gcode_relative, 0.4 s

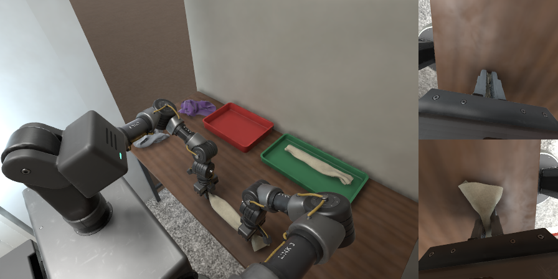R 425 -83 832, 0 0 -100, -100 -1 0, 12. L 430 186 832, 0 0 -100, 100 1 0, 10. Base. Camera 98 -310 1755, 44 58 -68, 73 -67 -9

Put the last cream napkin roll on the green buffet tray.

T1 G91 G1 X-0.3 Y0.6 Z0.0 A0.0 B0.0 C0.0 S8.5
T2 G91 G1 X1.3 Y-0.2 Z0.0 A0.0 B0.0 C0.0 S3.5
